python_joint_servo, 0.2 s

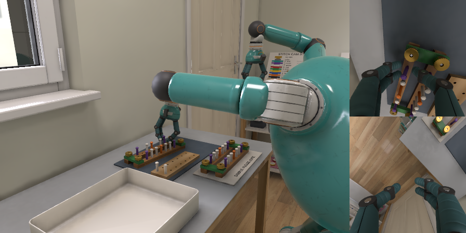R joints 119 112 -59 125 121 -105 0, 349 -348 252, -1 0 -100, 68 74 -1, 29, tips 0 -24 145, 12 23 147, -12 23 147. L joints 120 33 -85 74 -93 86 -110, 594 19 48, 13 14 -98, -99 -5 -14, 21, tips 0 17 145, 12 -21 147, -12 -20 147. Torso joints 357. Base. Camera -55 900 445, 54 -80 -27, -83 -56 -2
right.servo_j([2.072, 1.949, -1.030, 2.186, 2.114, -1.837, 0.000])
right.gripper.move(0.029)
right.move_thumb(0.000, -0.024, 0.145)
right.move_index(0.012, 0.023, 0.147)
right.move_middle(-0.012, 0.023, 0.147)
left.servo_j([2.095, 0.581, -1.488, 1.290, -1.630, 1.503, -1.915])
left.gripper.move(0.021)
left.move_thumb(0.000, 0.017, 0.145)
left.move_index(0.012, -0.021, 0.147)
left.move_middle(-0.012, -0.020, 0.147)
torso.move(0.357)
base.move(0.000, 0.000, 0.000)

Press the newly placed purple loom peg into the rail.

right.gripper.move(0.030)
right.move_thumb(0.000, -0.023, 0.145)
left.gripper.move(0.022)
left.move_thumb(0.000, 0.018, 0.145)
left.move_middle(-0.012, -0.021, 0.147)
